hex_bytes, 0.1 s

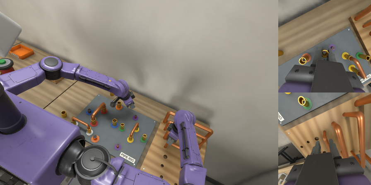R 282 762 379, 0 100 -1, 61 1 79, 31. L 59 777 608, 39 90 19, 43 0 -90, 21. Base. Camera 1741, 10 73 68, 99 -14 0

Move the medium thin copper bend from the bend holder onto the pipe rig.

73081A80E7FC7F3765AA87F38688937F980082CFF2800800800
